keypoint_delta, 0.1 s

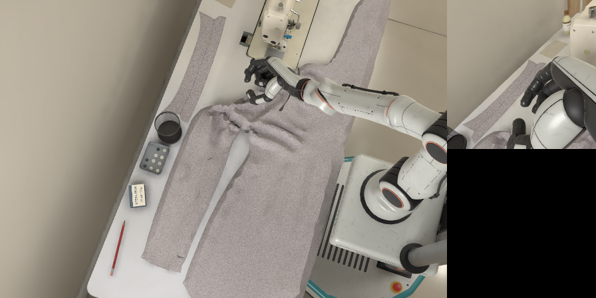R 75 1549 653, -74 66 -14, -12 8 99, 12, tips 24 43 155, 25 90 156, 9 62 105, -14 57 94, -31 56 84. Camera 1716, 0 96 28, 100 0 0

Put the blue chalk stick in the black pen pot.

R534514527503508515510509516t501500500i500500500m500500500r500500501l501499500
